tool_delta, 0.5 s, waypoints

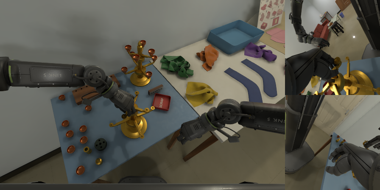R 181 548 167, 0 100 0, -97 0 -26, 20, tips 13 23 105, 20 56 105, 5 56 106, -8 34 55, -18 33 50. L -63 486 260, 9 99 7, -89 5 45, 7, tips 13 -28 104, 20 -49 106, 6 -47 105, -8 -36 47, -18 -35 43. Base. Head 0 54. Camera 730, 0 81 58, 100 0 0

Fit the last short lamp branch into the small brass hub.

R500500500500500500501t500500500i500500500m500500500r500500500l500500500 L501501509500500500493t502487496i499507498m499506497r500501500l500500500 B500500500 E501500
